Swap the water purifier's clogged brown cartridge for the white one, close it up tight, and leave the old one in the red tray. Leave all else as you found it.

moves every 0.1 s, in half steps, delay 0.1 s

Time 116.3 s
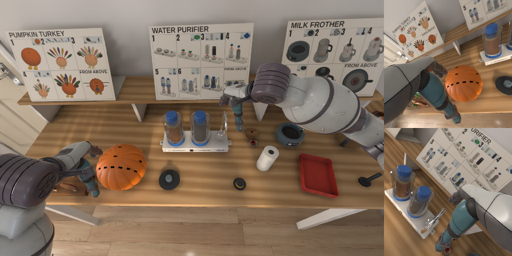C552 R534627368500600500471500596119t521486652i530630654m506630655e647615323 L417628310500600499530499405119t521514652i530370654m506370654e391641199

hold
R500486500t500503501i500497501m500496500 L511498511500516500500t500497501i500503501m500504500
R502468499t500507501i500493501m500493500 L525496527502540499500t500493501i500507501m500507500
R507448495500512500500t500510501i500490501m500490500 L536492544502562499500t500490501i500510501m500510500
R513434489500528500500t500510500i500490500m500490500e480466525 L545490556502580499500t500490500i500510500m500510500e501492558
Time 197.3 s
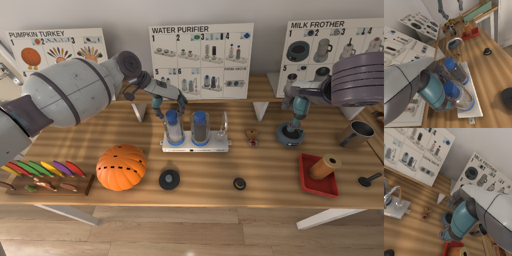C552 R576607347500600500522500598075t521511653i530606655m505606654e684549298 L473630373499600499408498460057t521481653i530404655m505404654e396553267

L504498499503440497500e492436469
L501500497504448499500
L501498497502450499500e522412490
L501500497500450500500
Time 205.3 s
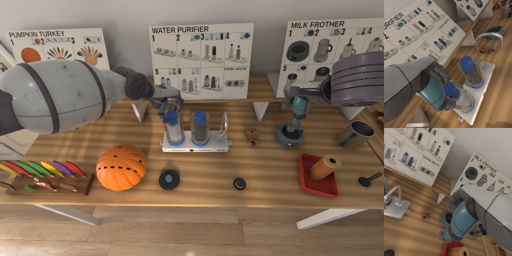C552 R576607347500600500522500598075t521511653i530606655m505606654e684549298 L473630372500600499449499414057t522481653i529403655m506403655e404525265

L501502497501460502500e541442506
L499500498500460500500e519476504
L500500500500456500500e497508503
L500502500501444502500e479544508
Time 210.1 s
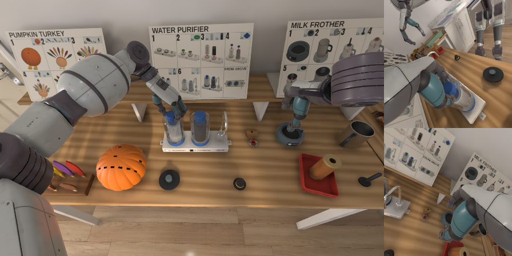C552 R576607347500600500522500598075t521511653i530606655m505606654e684548298 L473631372501600501419500558037t522470653i530413655m505413655e417569290

L503500503500604504500e587482559
L503500503500586504500t500483496i500513497m501506498e567468541
L505498502500550504500t500498500i500501500m500501500e544466526
L503498503499522503500t501500500i500499500m500499500
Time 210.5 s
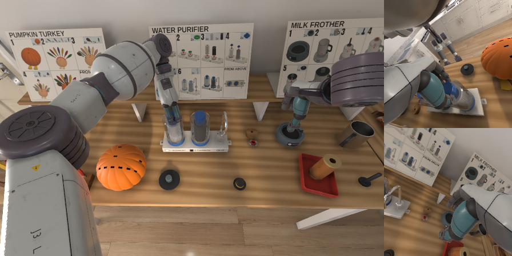C552 R576607347500600500522500598075t521511653i530606655m505606654e684549298 L473631373501600500473500596038t523471653i531413655m505413655e430565299

Lt499500500
L503500501501502502500t499500500i499500500m500499500
Lt498501500i499500500m500499500
Lt498504500i500496500m500496500
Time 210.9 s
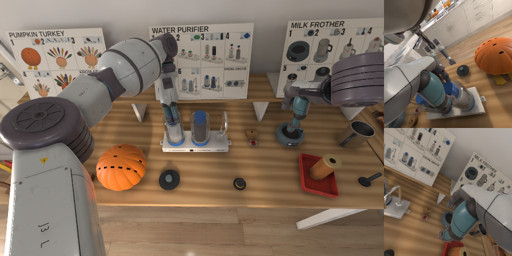C552 R576607347500600500522500598075t521511653i530606655m505606654e684549298 L473631373501600500478500598042t523473653i530410655m505411655e431564299

Lt498508499i500493499m500493499
Li500493499
L498500501500488500500t500504500i500497500m501496500
L497500499500450500500e471502485
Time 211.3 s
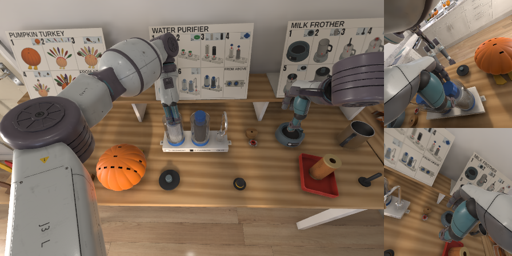C552 R577607347500600500522500598075t521511653i530606655m505606654e684549298 L473631373500600500477500597056t521480653i530403654m505405654e431564299

L497500499500414500500i500501500
L496498500499400498500t500499500e423504450
L495498498500398496500
L497496499501400497500e411494429
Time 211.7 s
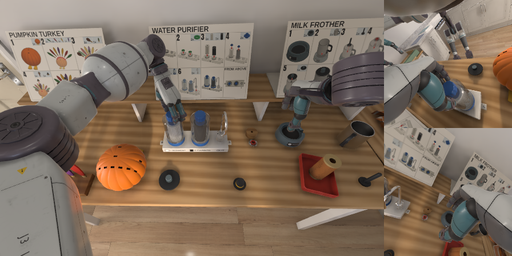C552 R577607347500600500522500598075t521511653i530606655m505606654e684549298 L473631373499600500431499573057t522481653i530404655m506404655e422565293

L499498498500400496500e413486422
L499496498502398495500
L499500496502400495500e424472418
L499494498503408497500
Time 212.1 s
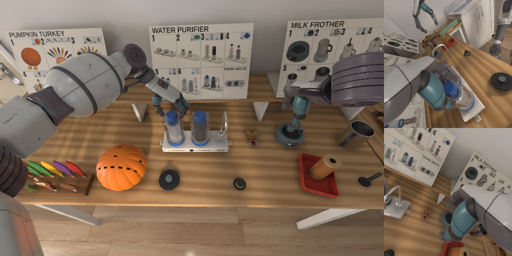C552 R577607347500600500522500598075t521511653i530606655m505606654e684549298 L473632373498600499400498505056t522480653i530404655m506404655e404562278

L501496497503414497500e461446442
L504498499503426497500
Re498498501 L502498499503436497500e492430467
L501500497503442497500
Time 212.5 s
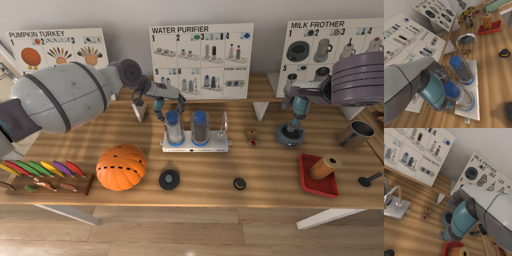C552 R576607347500600500522500598075t521511653i530606655m505606654e684548298 L473631373499600499417498444056t522480653i530404655m506404655e396550266

L501498497502446499500e524406489
L504500499502450499500
L502498499502454499500e537422503
L501498497500456500500e524454502
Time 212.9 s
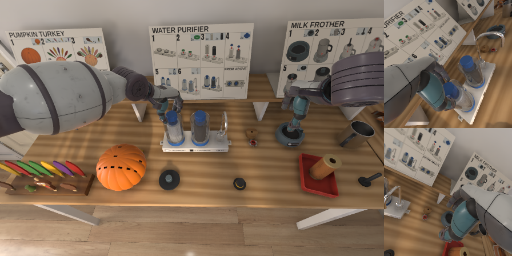C552 R576607347500600500522500598075t521511653i530606655m505606654e684549298 L473631372500600500450500413056t522480653i530404655m506404655e402528264

L499500498500456500500e507488502
L500502500501450502500e493520505
L500502500501440502500e485550510
L501500502501434502500e485564516
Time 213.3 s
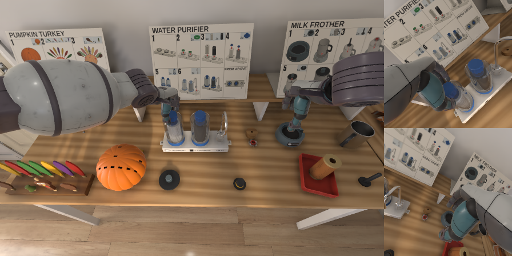C552 R576607347500600500522500598075t521511653i530606655m505606654e684549298 L473631372500600499485499401056t522480653i530404655m506404655e401532265

L501498502501426502500e505546530
L501500502499414503500
L503500501499406503500e560490563
L504502500499402503500e576486571
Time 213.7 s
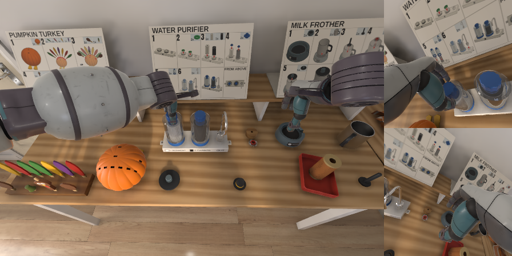C552 R576607347500600500522500598075t521511653i530606655m505606654e684549298 L472631372501600500535499406056t522480653i530404655m506404655e403538270

L504502500499400503500
L502502499497398503500e583506573
L500502500496398501500e588502569
L501502502496400501500m500501500e585500560
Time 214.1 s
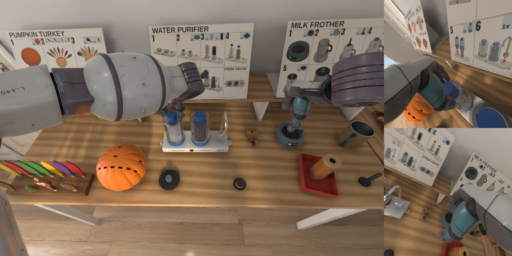C552 R577607347500600500522500598075t521511653i530606655m505606654e684549298 L473631372502600501590499456056t522480653i530404655m506404655e418537285

L503502501494400502500t500496500i500504500m500504500
L502500499494400502500t500493500i500507500m500507500e565528548
L502502499494426502500t500490500i500510500m500510500e551514532
L500500500496466501500t500489500i500510500m500510500
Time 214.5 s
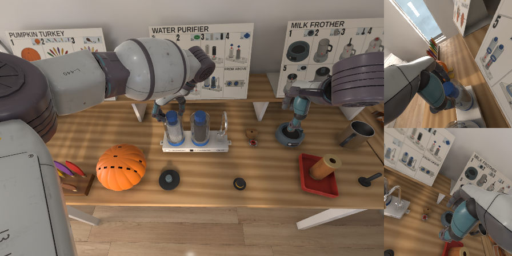C552 R577607347500600500522500598075t521511653i530606655m505606654e684548298 L473631373501600501596499530049t522477653i530407655m506408655e433540296

L501500497t500490500i500499500m500503500
Lt501496499i500504499m500502499
Lt501484496i499512497m500506497
Lt502473492i499521495m500511496
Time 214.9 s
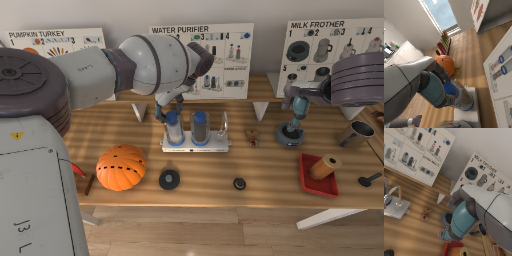C552 R576607347500600500522500598075t521511653i530606655m505606654e684549298 L473631373500600500590500544040t522471654i530411655m506412655e436541298

Lt502471491i499521494
L502500499500526500500t502469491i499523494m501512497e492484490
L502500499500564500500t502470491
L502498499500586500500e459468466
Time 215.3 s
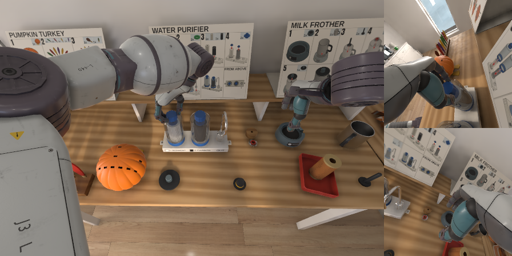C552 R576607347500600500522500598075t521511653i530606655m505606654e684549298 L473631373500600500593500537037t522470653i530412655m505414654e436539297

L502498499500594500500
L502500499502594499500e440470450
L502498499502594499500
L501498497502594499500e428488440
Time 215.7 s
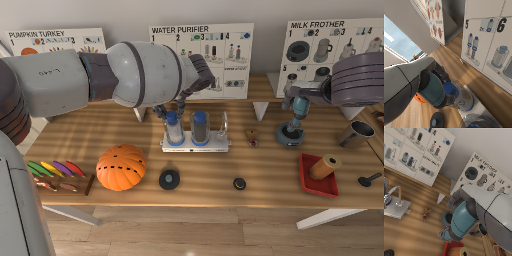C552 R576607347500600500522500598075t521511653i530606655m505606654e684549298 L473631373499600499593500462037t521470653i530413655m506414655e422532286

L501498497502594499500
L501498497501594497500e423506433
L501496497501594497500
L501496497501592497500e433518438
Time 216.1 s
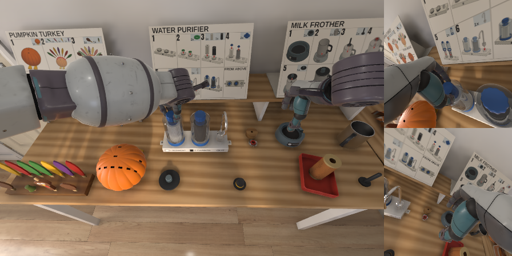C552 R576607347500600500522500598075t521511653i530606655m505606654e684549298 L473631372499600499546500411037t521470653i530413655m506414655e407533272

L499496498501586497500e448514447
L500496500503578497500e471496462
L500496500503566497500
L500496500501554497500
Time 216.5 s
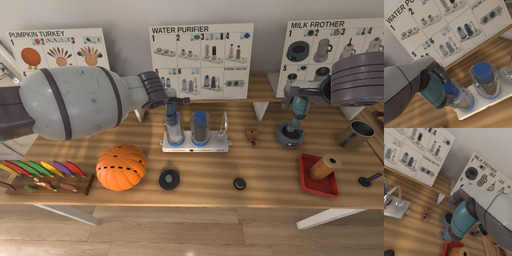C552 R576607347500600500522500598075t521511653i530606655m505606654e684549298 L473632372498600499491499400037t521470653i530413655m506414655e400534265

L500496500501550497500
L501496502501550497500e477544491
L499494503502550499500e470578494
Re500498500 L498494501500550500500e468606495
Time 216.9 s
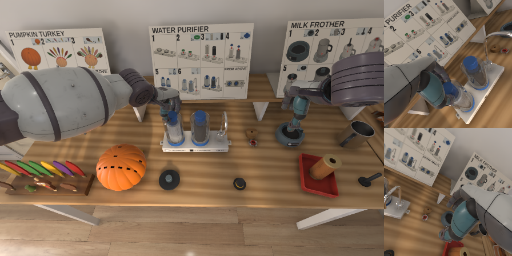C552 R576607347500600500522500598075t521511653i530606655m505606654e684549298 L473632372499600500453500412037t521471653i530413655m506414655e396539263

L498496501499550498500
L496496501499556498500
L498496501500564500500
L498496501500564500500
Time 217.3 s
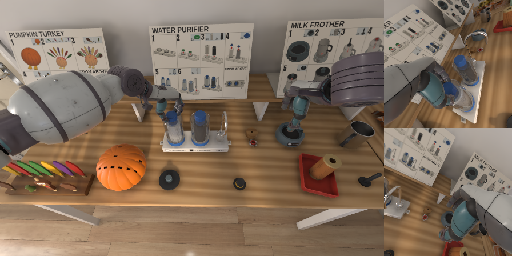C552 R576607347500600500522500598075t521511653i530606655m505606654e684548298 L473632372499600500422499437037t522471653i530413655m506414655e392558264

L498496501500552500500
L498496501500540500500
L498496501500536500500e521512528
L498496501500536500500
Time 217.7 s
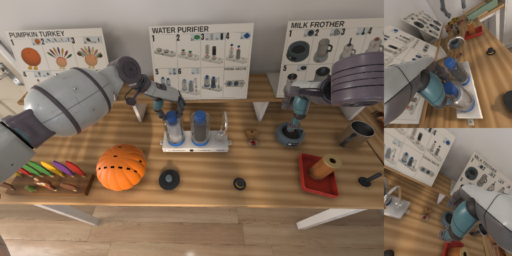C552 R576607347500600500522500598075t521511653i530606655m505606654e684548298 L473632372500600501403500476036t522471653i530413655m506414655e397568270

L499496503498536501500
L498496501498534501500
L498496501501534502500
L498496501501536502500e526500529
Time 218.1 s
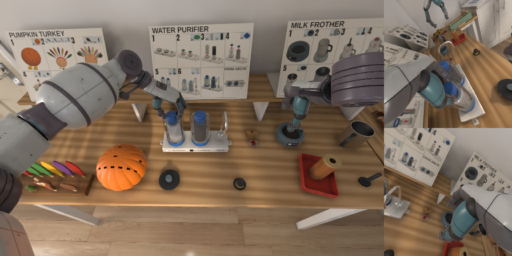C552 R576607347500600500522500598075t521511653i530606655m505606654e684548298 L473632372501600500400501499036t523471653i530413655m506415655e400570275

L498496501498536501500
L498496501499536503500t498469491
L498498501499536503500
L498498501498538501500e536498531
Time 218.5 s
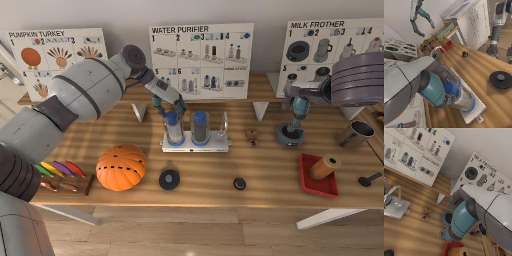C552 R577607347500600500522500598075t521511653i530606655m505606654e684549298 L473632372500600501404500528036t525470653i530412655m506415655e407572282

L498498501498538501500
L498498501499534503500
L498498501499526503500t494470490
L499500498500498500500
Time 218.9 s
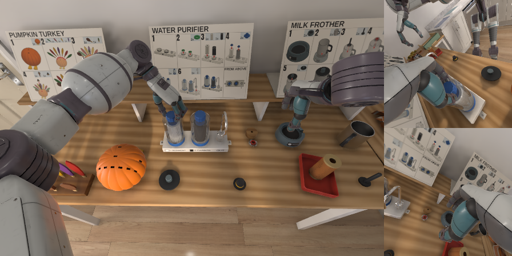C552 R577607347500600500522500598075t521511653i530606655m505606654e684549298 L473632373501600500414500550035t529469653i529411655m505416655e413572288

Lt489471490i501524493
hold
hold
hold
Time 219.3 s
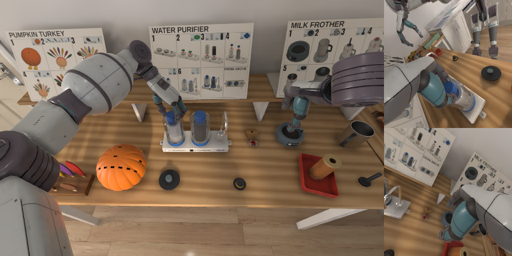C552 R576607347500600500522500598075t521511653i530606655m505606654e684549298 L473632373501600501411501546036t527469653i530412655m505415655e412572286

Lt496475493i500522494m501510496
Lt495488497i500510498m501504498
Lt499500500i500499500m500499500
Lt499500500
Lt500501500m500499500
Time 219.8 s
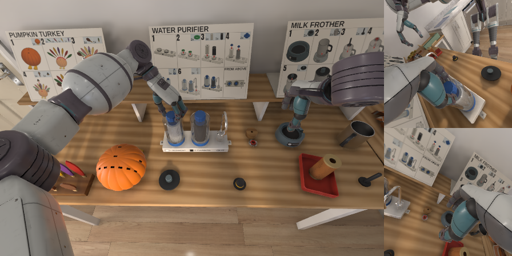C552 R577607347500600500522500598075t521511653i530606655m505606654e684549298 L473632373501600501412501547039t528471653i530410655m505414655e412572286

Li500500499
Lt499502500i500499500m500498500
L500500500500502500500t498505500i500495500m501494500
Lt496509500i500492500m501489499
Lt495510500i500492500m501488499
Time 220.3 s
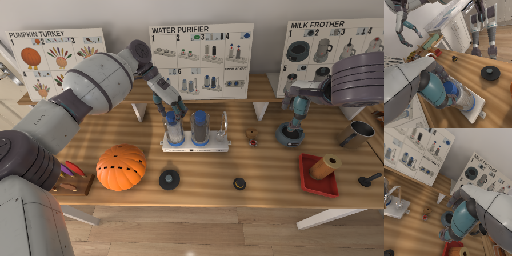C552 R576607347500600500522500598075t521511653i530606655m505606654e684549298 L473632373501600500412501548044t527474653i530407655m505410655e412572286

Li500496500m500493500
Lm500498500
Lt499501500m500501500
Lt499500500
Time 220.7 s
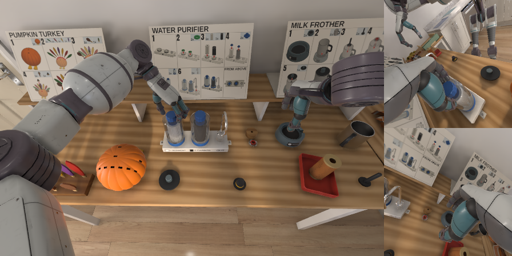C552 R577607347500600500522500598075t521511653i530606655m505606654e684549298 L473632373501600500412501548062t522483653i530401655m506401655e412572287

hold
Li500501500
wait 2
L500482500
L499458498t499501500i500499500e500476500
L487436488500480500500t499504500i500496500m500496500e470462473
L470424473500450500500t500508500i500492500m500493500e433458438
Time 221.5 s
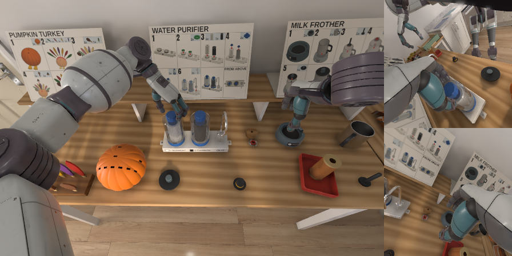C552 R576607347500600500522500598075t521511653i530606655m505606654e684549298 L473627373501600500412501548062t522483653i530401655m506401655e412570286

L448428453499430498500t500510500i500490500m500490500e405462401
L433432442501424497500e395466375
L430446441501428497500m500496500e407474373
L443456451500438496500t500502500e429474386
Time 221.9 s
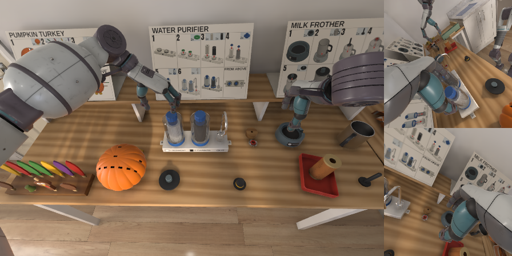C552 R576607347499600500522500598075t521511653i530606655m505606654e684549298 L463612364499600501400499504082t521493653i530391655m506391655e394561267

L459462464500452496500e452478413
L471482475499466498500e468490439
L482488487500480500500
hold
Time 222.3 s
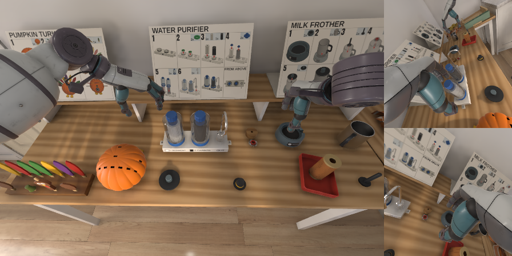C552 R577607346500600500522500598075t521511653i530606655m505606654e684549298 L453605356500600501406501467085t521495653i530390655m506390655e383556248

hold
hold
hold
hold
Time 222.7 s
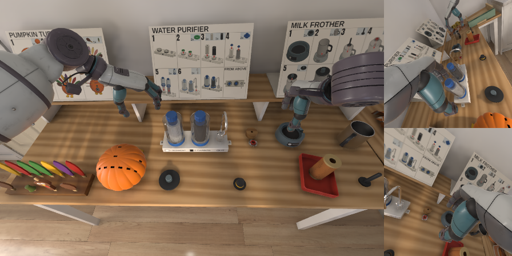C552 R576607347500600500522500598075t521511653i530606655m505606654e684549298 L452604355500600501407501464085t521495653i530390655m506390655e382556246

hold
hold
hold
hold
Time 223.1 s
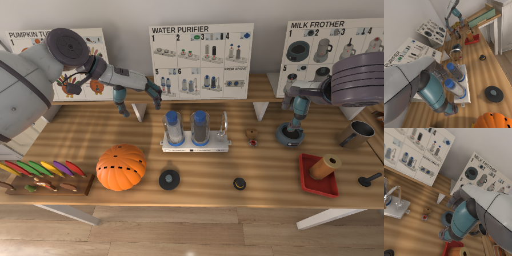C552 R577607347500600500522500598075t521511653i530606655m505606654e684549298 L452604355500600501407501464085t521495653i530390655m506390655e382556246

hold
hold
hold
hold
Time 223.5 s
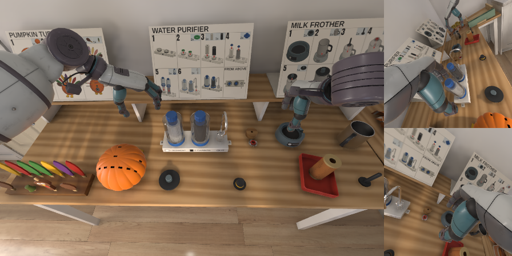C552 R577607347500600500522500598075t521511653i530606655m505606654e684549298 L452604355500600501407501464085t521495653i530390655m506390655e382556246

done
